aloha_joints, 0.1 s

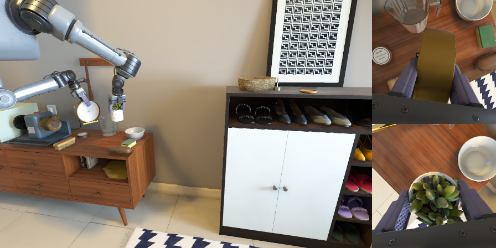R joints 50 35 -67 86 -62 -22 -121, 516 -113 263, 17 34 -92, 90 -44 0, 74. L joints 1 -6 -14 107 17 -86 152, 494 111 297, 37 -17 -91, -41 -91 0, 48. Torso joints 495. Base. Camera -522 -982 573, 89 32 -31, 34 -94 -1
[0.010, -0.108, -0.248, 1.870, 0.289, -1.493, 2.654, 0.51, 0.865, 0.611, -1.172, 1.509, -1.082, -0.381, -2.108, 0.79, 0.495, 0.000, 0.000, 0.000]

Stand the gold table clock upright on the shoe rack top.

[0.085, -0.094, -0.279, 1.894, 0.306, -1.591, 2.660, 0.41, 0.875, 0.711, -1.114, 1.601, -1.131, -0.386, -1.970, 0.68, 0.496, 0.000, 0.000, 0.000]
